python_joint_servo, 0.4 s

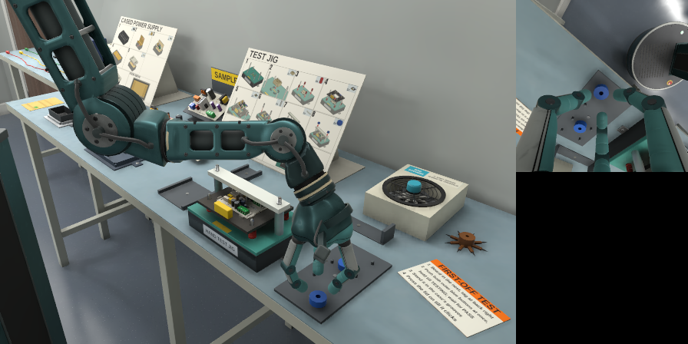R joints 3 11 81 -24 -58 -141, 501 -58 61, 1 0 -100, -82 57 -1, 39, tips 0 -28 153, 25 14 153, -24 14 153. Torso joints 813. Base. Camera 427 -644 567, -4 88 -46, 100 4 -1
arm.servo_j([0.048, 0.192, 1.409, -0.414, -1.016, -2.467])
arm.gripper.move(0.039)
arm.move_thumb(0.000, -0.028, 0.153)
arm.move_index(0.025, 0.014, 0.153)
arm.move_middle(-0.024, 0.014, 0.153)
torso.move(0.813)
base.move(0.000, 0.000, 0.000)

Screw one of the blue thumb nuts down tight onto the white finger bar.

arm.servo_j([0.052, 0.198, 1.367, -0.406, -0.974, -2.481])
arm.move_index(0.025, 0.015, 0.153)
arm.move_middle(-0.023, 0.014, 0.153)
